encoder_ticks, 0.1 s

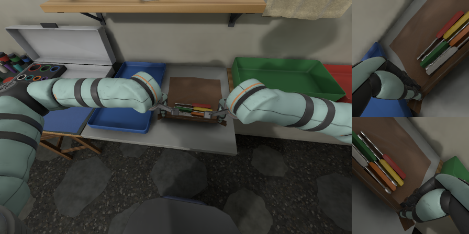R joints 78 51 -57 127 92 -122 127, 477 -93 65, -10 0 -99, 99 0 -10, 0, tips 12 33 105, 18 41 105, 5 42 106. L joints 81 58 -62 129 90 -112 122, 478 114 64, -11 0 -99, -99 1 11, 0, tips 13 -33 106, 18 -43 106, 2 -40 106. Torso joints 140. Base. Head 9 41. Camera 213 13 454, 54 11 -83, 14 -99 -4
2939,2629,1395,3498,3097,663,3493,0,12,33,105,18,41,105,5,42,106,2974,2705,1343,3516,3069,774,3436,0,13,-33,106,18,-43,106,2,-40,106,140,0,0,2048,2145,2517

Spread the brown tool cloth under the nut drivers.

2950,2627,1405,3462,3129,671,3462,0,16,65,88,15,21,95,4,32,100,2985,2703,1352,3479,3104,783,3400,0,17,-70,87,15,-20,94,5,-28,98,140,0,0,2048,2144,2517
